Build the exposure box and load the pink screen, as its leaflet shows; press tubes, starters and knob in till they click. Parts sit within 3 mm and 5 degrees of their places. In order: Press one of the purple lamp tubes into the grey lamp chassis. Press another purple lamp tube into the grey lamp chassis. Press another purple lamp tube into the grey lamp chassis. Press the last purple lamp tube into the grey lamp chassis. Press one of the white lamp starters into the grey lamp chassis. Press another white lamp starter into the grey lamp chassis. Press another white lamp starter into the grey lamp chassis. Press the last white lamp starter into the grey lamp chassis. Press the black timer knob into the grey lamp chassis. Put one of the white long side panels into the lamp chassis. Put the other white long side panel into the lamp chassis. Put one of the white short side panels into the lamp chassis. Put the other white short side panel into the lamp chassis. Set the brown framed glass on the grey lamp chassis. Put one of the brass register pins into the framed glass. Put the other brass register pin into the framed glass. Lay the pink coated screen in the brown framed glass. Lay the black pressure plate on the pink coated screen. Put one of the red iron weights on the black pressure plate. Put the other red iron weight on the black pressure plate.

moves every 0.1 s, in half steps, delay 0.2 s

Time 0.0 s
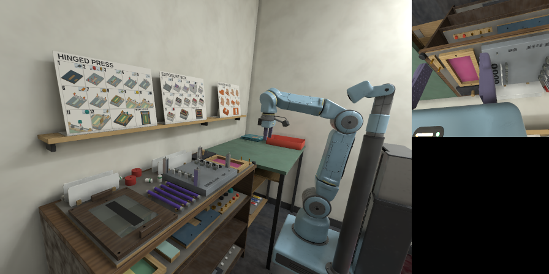C513 R579551476500600500443500418072e652519448

hold
R500496500
R500488500e500488500
R500478500e500476500
R500468500e500464500
R500458500e500460500
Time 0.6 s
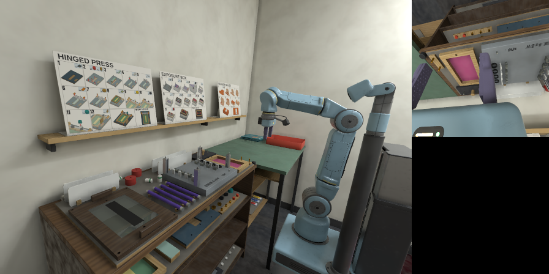C513 R579548476500600500443500418072e652517448

R500448500e497458501
R500450500e497460501
R500458500e499460502
R500460500e500460500
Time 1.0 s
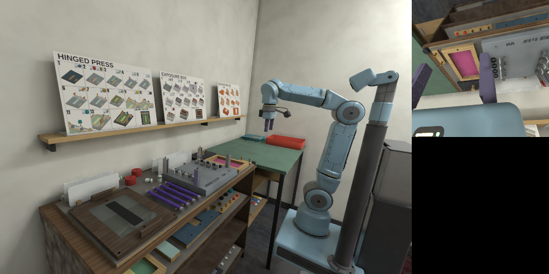C513 R579538476500600500443500418072e651508448

R500464500e500460500
R500462500e500460500
R500458500e500460500
R500460500e500460500
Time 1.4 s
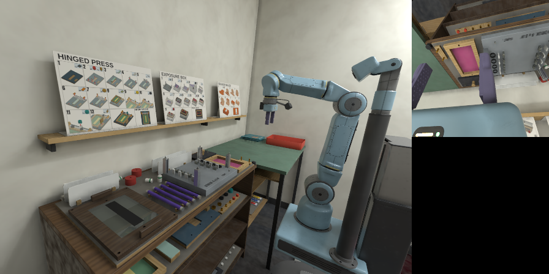C513 R579529476500600500443500418072e651499448

R500462500e500460500
R500460500e500460500
R500460500e500460500
R500462500e500460500
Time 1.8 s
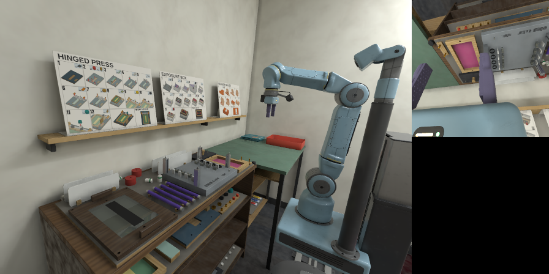C513 R579520476500600500443500418072e651490448

R500460500e500460500
R500460500e500460500
R500462500e500460500
R500464500e500460500
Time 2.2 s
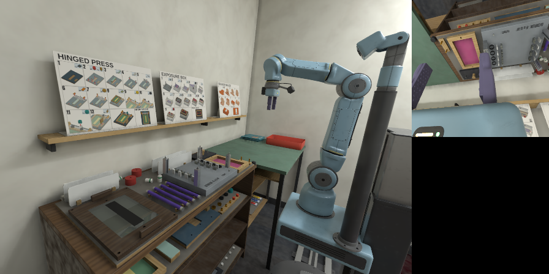C513 R579511476500600500443500418072e651481448

R500464500e501460498
R500472500e503460499
R500484500e503474499
hold
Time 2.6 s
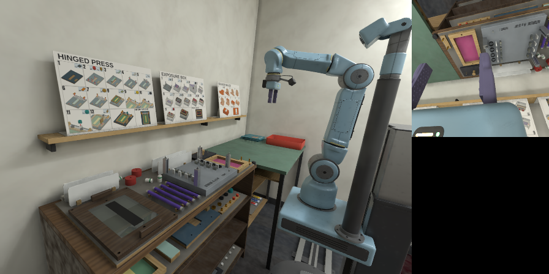C513 R579504476500600500443500418072e652472448

R500500500
hold
hold
hold
B500505500
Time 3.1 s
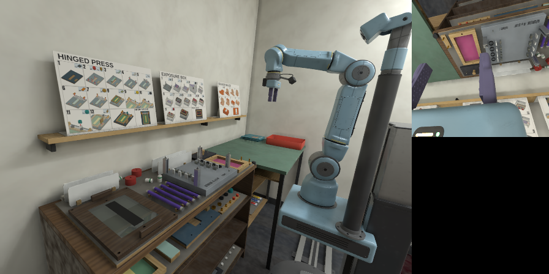C513 R579503476500600500443500418072e652471448

B500514500
B500526500
B500537500
B501546500
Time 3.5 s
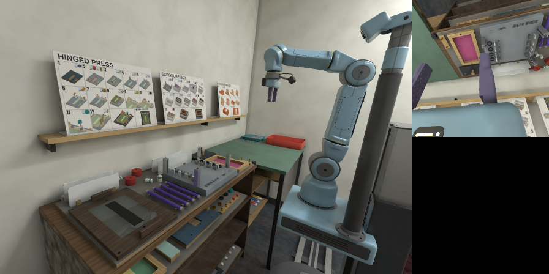C513 R576503472500600500443500418072e649471443

B501553500
B500559500
B500562500
B500562500
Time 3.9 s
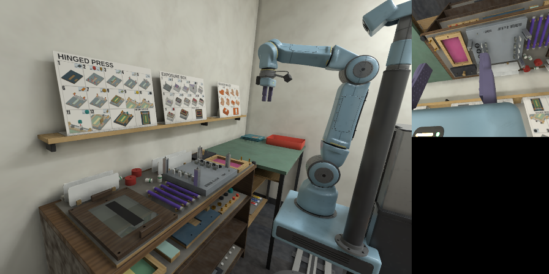C513 R562503453500600500443500418072e636471425

B500560500
B501556500
B501550500
B500542500
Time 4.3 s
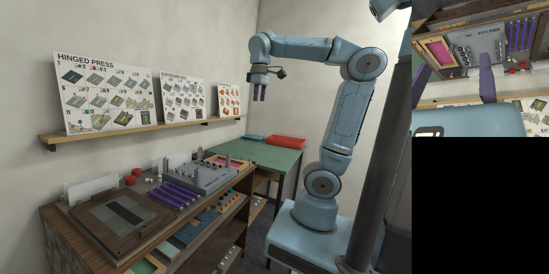C513 R547503431500600500443500418072e620471403

B500533501
B500522501
B500510500
hold
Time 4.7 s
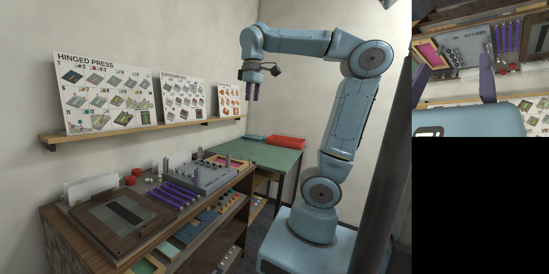C513 R538503418500600500443500418072e612471390

hold
hold
hold
R490512501
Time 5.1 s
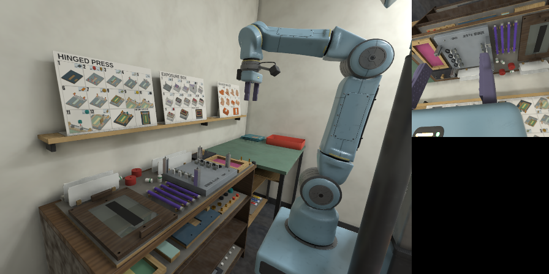C513 R538503418500600500443500418072e612471390

R477530503
R460552505
R446570507500500500460
R436582508500500500460
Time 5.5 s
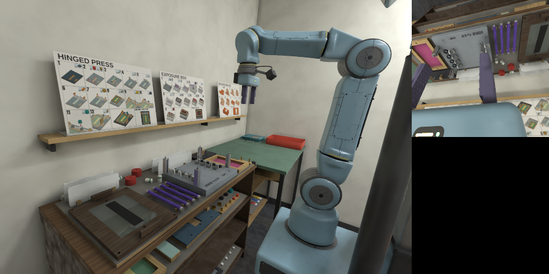C513 R532512419500600500443500418072e608471391

R433588509500500500460
R432590510500500500460
R431590509
R429592508
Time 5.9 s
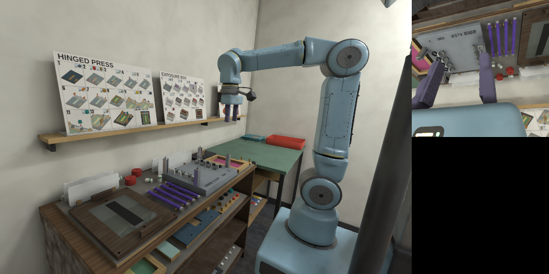C513 R519528421501600500443500418038e596471397

R431590509
R431590509
R431590509
R429592508
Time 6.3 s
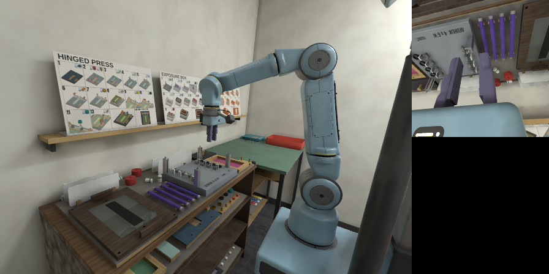C513 R504548423501600500443500418024e578474403

R431590509
R431590509
R431590509
R431590509
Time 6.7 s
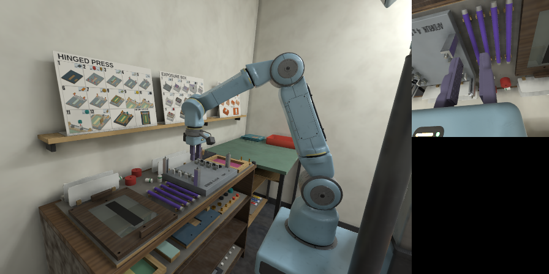C513 R488568425501600500443500418024e559481410

R431588509
R432586510
R441578508
R458556506
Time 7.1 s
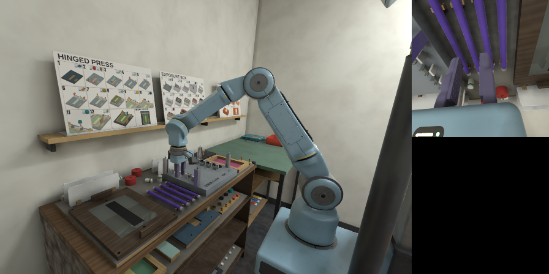C513 R473588427501600500443500418024e540493414

R472534505
R486516504
R495508502
R497502501500502500500
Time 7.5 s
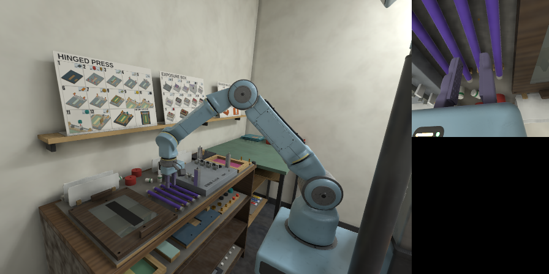C513 R467596427500600500443500418024e532500416

hold
hold
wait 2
R495506493
R489514483
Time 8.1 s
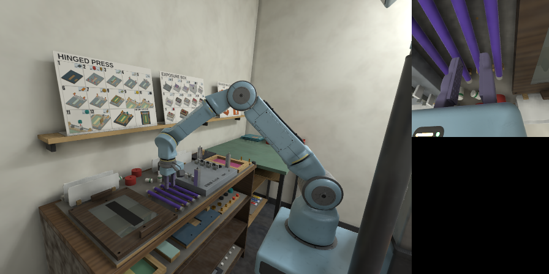C513 R466597428500600500442500418024e532500416

R481526473
R478534469
R484538475
R492538486
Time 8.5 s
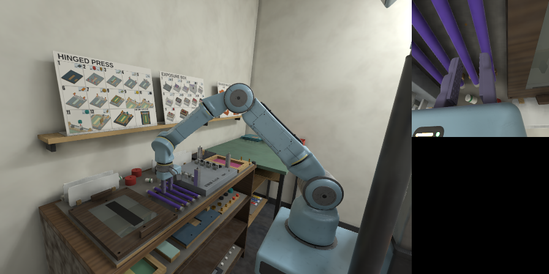C513 R463602422500600500442500418024e528504414

R497534496
R502528501
R503518504
R503508504
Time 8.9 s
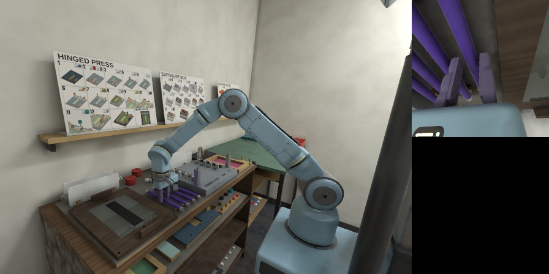C513 R462610421500600500442500418024e524508413

hold
hold
R500500500500500500476
hold
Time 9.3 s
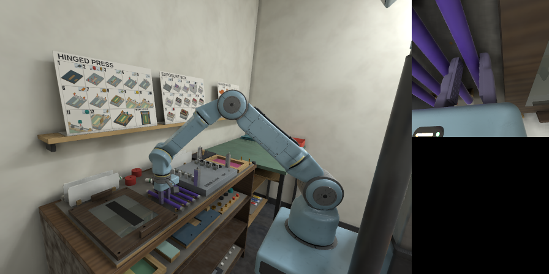C513 R462610421500600500442500418024e524508414

hold
hold
hold
hold
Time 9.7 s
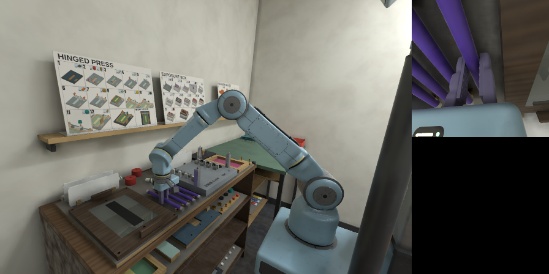C513 R462610421500600500442500418014e524508414

hold
hold
R500492500
R499482502
R501464510500504500500
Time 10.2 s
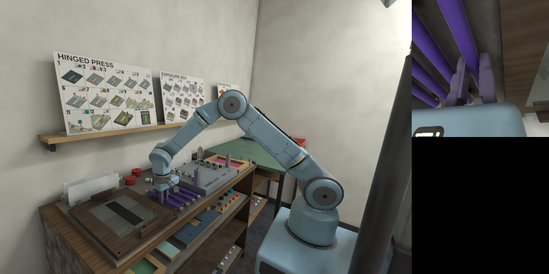C513 R462610421500600500442500418014e524508414

R504452521500512500500
R515446547500528500500
R521450573500544500500
R528456598500558500500
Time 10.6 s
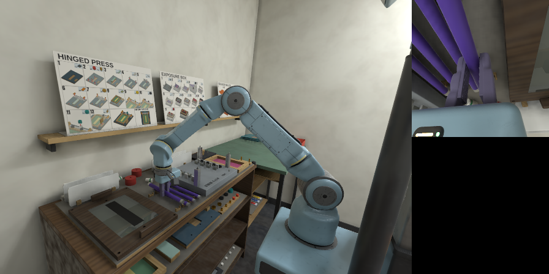C513 R463600427500600500434500425014e529503414

R532464607501564498500
R534468611501566498500
R532470612500568500500
R530476615502568501500
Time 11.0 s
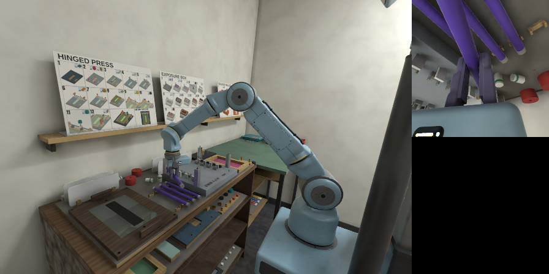C513 R470592449501600500407501463014e534500421

R527488616502566501500
R522500617500564500500
R516510619500564500500
R513514612500560500500
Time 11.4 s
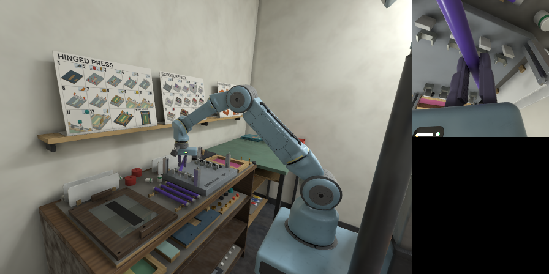C513 R476589475500600500401500514014e534504430

R512514603502554501500
R508510576502540501500
R506506547500526500500
R503502524500514500500
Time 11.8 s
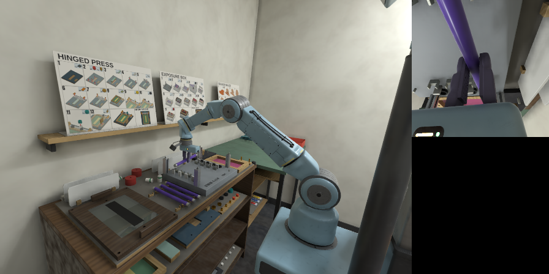C513 R478591497500600500414500552014e530515441

R500502512
hold
hold
R500500500
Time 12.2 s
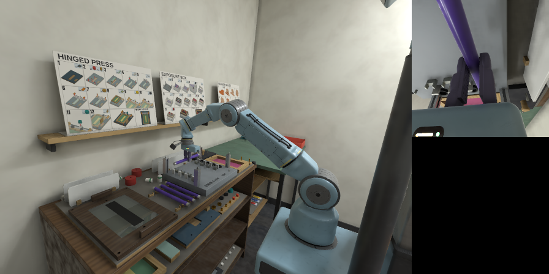C513 R478592500500600500418500557014e530517443

hold
R500502500500502500500
R500508500
R500516500
R500524500
R500528500
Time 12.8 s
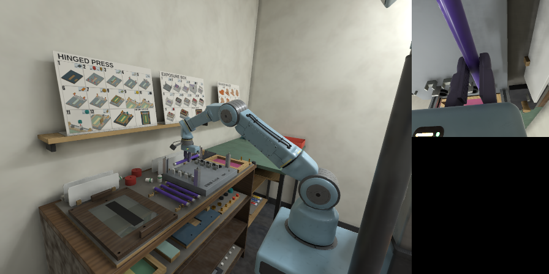C513 R478594500500600500418500558014e530518443

R500526500
R500522500
R500514500
R500510500
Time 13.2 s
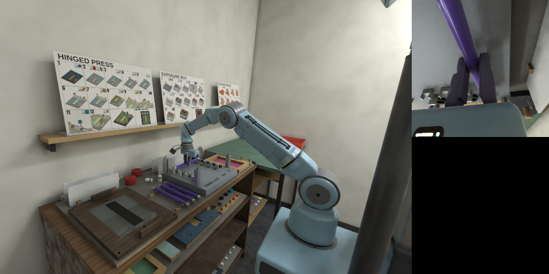C513 R478599500500600500418500558014e528520444

hold
hold
R500502500503500499500
hold
hold
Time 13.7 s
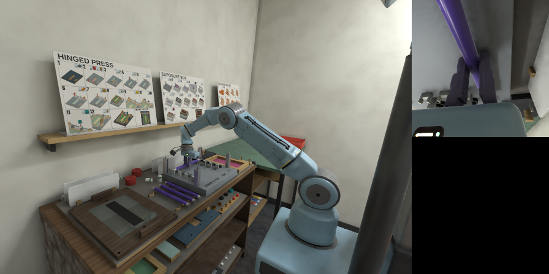C513 R478600500500600500418500558014e528520444

R500508500
R500514500
R500518500
R500522500
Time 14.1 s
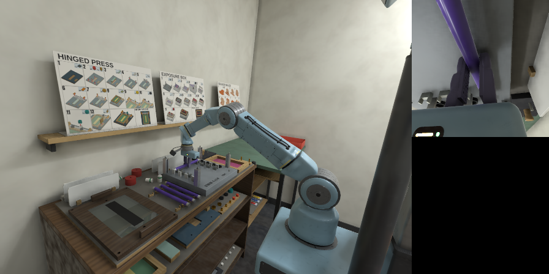C513 R478600500500600500418500558014e528520443

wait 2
R500514500
R500506500
R500502500
R500498500
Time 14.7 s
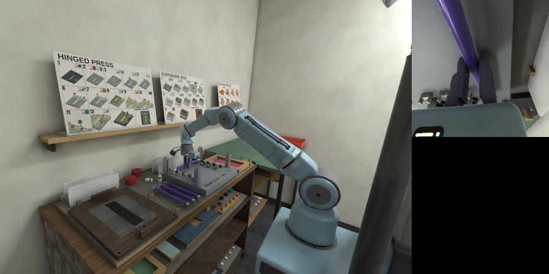C513 R478600500500600501418500558014e528520443

hold
hold
R497498501500500500510
R497500501500500500508
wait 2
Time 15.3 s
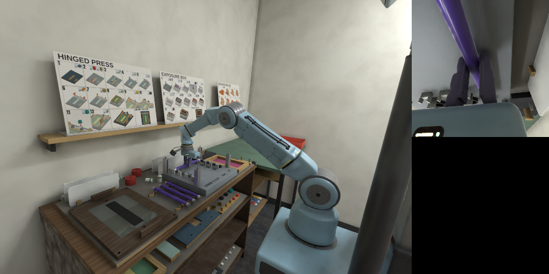C513 R478600500500600501418499558018e528520443

R502500501
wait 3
R498494499
R494486499
R487472495500498500500
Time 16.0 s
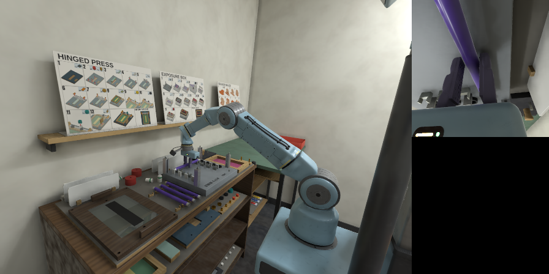C513 R478600500500600501418500558022e528520443

R483460486500492500500
R481460464500474500500
R479466438500454500500
R480474413498436499500
